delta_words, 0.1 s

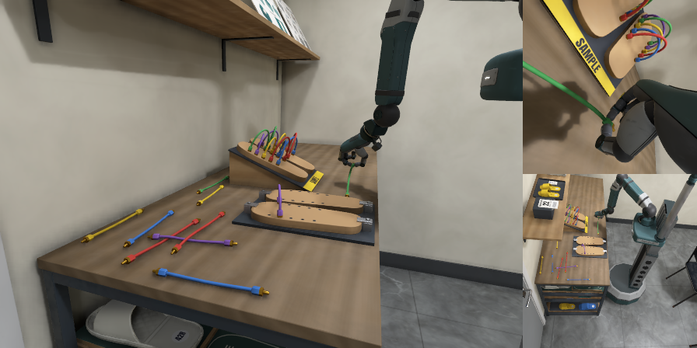R 333 246 1096, 25 89 37, -84 0 55, 3, tips 18 32 106, 19 55 108, 6 44 64. Base. Camera 307, 0 25 97, 100 -1 0

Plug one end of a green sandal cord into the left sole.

R left 5 up 49 near 12 tipnear 1 cw 1 tipleft 1 close 2t499501499i501495497m500501501 B500500500
